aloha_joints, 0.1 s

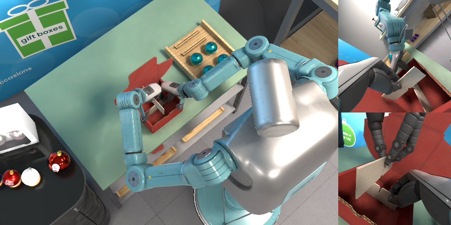R joints 71 2 -103 82 17 -56 107, 488 129 60, 4 35 -94, 99 11 8, 0, tips 15 39 124, 23 53 125, 7 52 125. L joints 39 39 -28 101 79 -76 -53, 485 179 155, 14 -9 -99, -13 99 -11, 0, tips 16 -39 124, 22 -51 126, 4 -54 125. Torso joints 293. Base. Camera -113 542 1736, 30 -22 -93, -60 -80 0
[0.675, 0.679, -0.491, 1.764, 1.372, -1.328, -0.918, 0.00, 0.016, -0.039, 0.124, 0.022, -0.051, 0.126, 0.004, -0.054, 0.125, 1.235, 0.043, -1.795, 1.427, 0.295, -0.973, 1.872, 0.00, 0.015, 0.039, 0.124, 0.023, 0.053, 0.125, 0.007, 0.052, 0.125, 0.293, 0.000, 0.000, 0.000]

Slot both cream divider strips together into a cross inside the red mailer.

[0.652, 0.652, -0.512, 1.729, 1.346, -1.289, -0.957, 0.00, 0.018, -0.051, 0.120, 0.020, -0.042, 0.122, 0.004, -0.052, 0.124, 1.228, 0.041, -1.796, 1.419, 0.287, -0.969, 1.874, 0.00, 0.014, 0.049, 0.121, 0.022, 0.049, 0.124, 0.006, 0.047, 0.122, 0.293, 0.000, 0.000, 0.000]
